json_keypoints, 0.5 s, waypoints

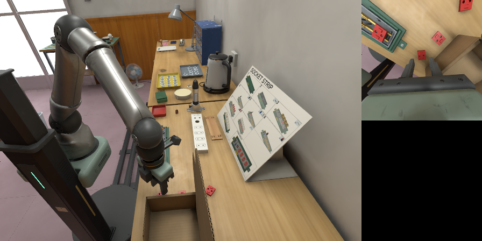R -165 -434 57, 0 0 -100, -57 -82 0, 39. Base. Camera -508 -584 575, 80 15 -58, 14 -99 -6
{"arm": {"points": [-164.6, -433.4, 177.3, -147.6, -409.5, 57.2, -181.4, -457.8, 57.3]}, "base": [0.0, 0.0, 0.000]}

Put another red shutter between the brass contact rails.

{"arm": {"points": [-164.1, -433.3, 133.9, -147.4, -409.3, 13.8, -180.8, -457.9, 13.9]}, "base": [0.1, 0.0, 0.000]}
